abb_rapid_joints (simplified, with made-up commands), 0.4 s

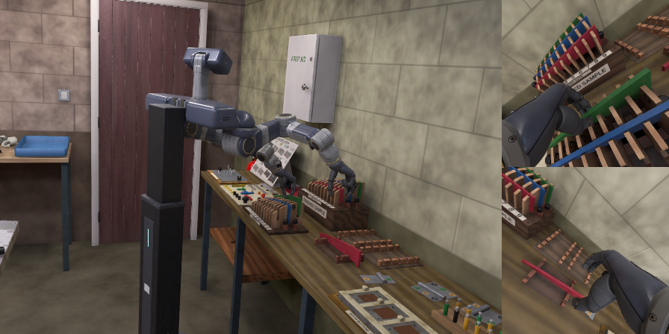R joints -9 100 88 111 -63 -87 -88, 405 -448 258, -1 0 -100, 97 -25 -1, 63, tips 15 8 124, 24 86 125, 6 86 125, -10 41 66, -21 39 59. L joints 18 74 -96 90 41 -60 67, 522 -42 119, 0 -9 -100, -95 32 -3, 4, tips 14 -36 124, 24 -55 125, 6 -55 126, -10 -43 56, -22 -42 51. Torso joints 670. Base. Camera -933 -1561 710, 61 76 -22, 79 -61 7
T_ROB_R: MoveAbsJ [-9.0,99.9,87.8,110.6,-63.2,-87.0,-88.4], v10, fine, tool0;
T_ROB_R: g_MoveTo 63.2;
T_ROB_R: Set_thumb [15.2,7.9,124.4];
T_ROB_R: Set_index [23.8,86.1,125.3];
T_ROB_R: Set_middle [5.8,86.1,124.9];
T_ROB_R: Set_ring [-9.7,40.7,65.7];
T_ROB_R: Set_little [-21.1,38.9,59.3];
T_ROB_L: MoveAbsJ [18.4,74.3,-96.4,90.0,41.1,-60.0,67.0], v10, fine, tool0;
T_ROB_L: g_MoveTo 3.6;
T_ROB_L: Set_thumb [14.3,-36.5,124.2];
T_ROB_L: Set_index [23.7,-55.0,125.4];
T_ROB_L: Set_middle [5.9,-55.2,125.5];
T_ROB_L: Set_ring [-9.9,-43.1,55.6];
T_ROB_L: Set_little [-21.9,-42.0,50.7];
Set_torso [670.5];
Set_base [0.0,0.0,0.0];

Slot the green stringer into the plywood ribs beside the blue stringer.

T_ROB_R: MoveAbsJ [-9.0,99.9,87.8,110.5,-63.2,-87.0,-88.3], v10, fine, tool0;
T_ROB_R: g_MoveTo 62.9;
T_ROB_R: Set_thumb [15.3,7.7,124.4];
T_ROB_R: Set_index [23.4,86.0,125.3];
T_ROB_R: Set_middle [5.7,86.2,124.9];
T_ROB_R: Set_ring [-9.8,40.7,65.4];
T_ROB_R: Set_little [-21.6,38.8,59.4];
T_ROB_L: MoveAbsJ [18.3,74.2,-96.4,89.8,41.1,-59.8,66.9], v10, fine, tool0;
T_ROB_L: g_MoveTo 4.8;
T_ROB_L: Set_thumb [14.3,-35.2,124.4];
T_ROB_L: Set_index [23.7,-57.0,125.4];
T_ROB_L: Set_middle [6.0,-57.1,125.5];
T_ROB_L: Set_ring [-10.0,-43.4,55.4];
T_ROB_L: Set_little [-21.4,-41.5,51.0];
Set_base [-0.3,-0.1,0.0];
